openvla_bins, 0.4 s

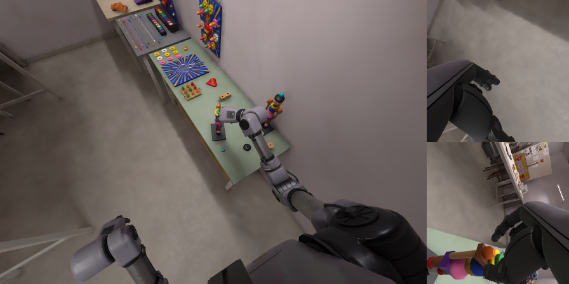R 54 -130 782, -12 -17 98, -99 -4 -13, 23, tips 15 20 124, 23 72 126, 5 44 68, -11 41 60, -28 39 54. L -345 371 558, -8 76 64, 42 61 -67, 96, tips 15 12 123, 26 -105 124, 5 -106 125, -16 -106 122, -40 -102 103. Base. Head -28 66. Camera 935, 0 -41 -91

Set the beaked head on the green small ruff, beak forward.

194 143 124 93 148 166 115 128 120 128 129 136 128 128 129 131 128 128 131 128 127 132 128 128 128 128 128 128 255 128 128 128 128 128 128 128 128 128 128 128 128 128 128 128 128 128 128 128 128
